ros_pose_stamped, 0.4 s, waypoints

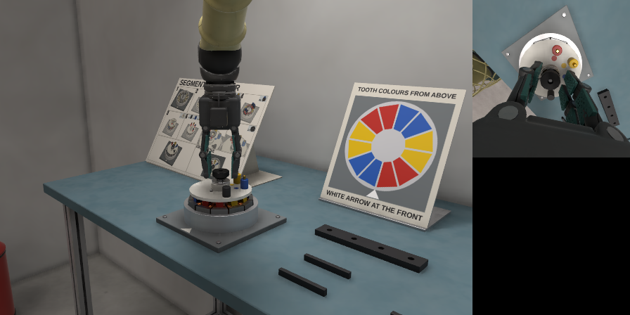R 652 -227 125, 0 0 -100, 69 -72 0, 43. Base. Camera 92 -854 368, 67 70 -26, 72 -69 0
pose: {position: {x: 0.6520, y: -0.2266, z: 0.1246}, orientation: {x: 0.928, y: 0.373, z: 0.001, w: 0.001}}
gripper: {position: 0.0434}
base: {forward: 0.0000, left: 0.0000, turn_left: 0.000}

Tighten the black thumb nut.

pose: {position: {x: 0.6520, y: -0.2261, z: 0.1239}, orientation: {x: 0.687, y: 0.727, z: 0.001, w: 0.000}}
